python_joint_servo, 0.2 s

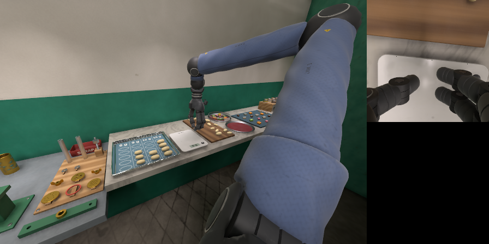R joints 17 131 -21 114 -72 36 -48, 433 -710 87, 1 1 -100, -90 44 0, 22, tips 0 -23 177, 15 21 178, -15 22 179. Torso joints 373. Base. Head -56 22. Camera 103 -84 406, 52 -77 -38, -83 -56 0
arm.servo_j([0.302, 2.294, -0.372, 1.997, -1.252, 0.628, -0.831])
arm.gripper.move(0.022)
arm.move_thumb(0.000, -0.023, 0.177)
arm.move_index(0.015, 0.021, 0.178)
arm.move_middle(-0.015, 0.022, 0.179)
torso.move(0.373)
base.move(0.000, 0.000, 0.000)
head.move(-0.980, 0.388)

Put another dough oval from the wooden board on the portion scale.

arm.servo_j([0.325, 2.305, -0.467, 1.925, -1.253, 0.617, -0.955])
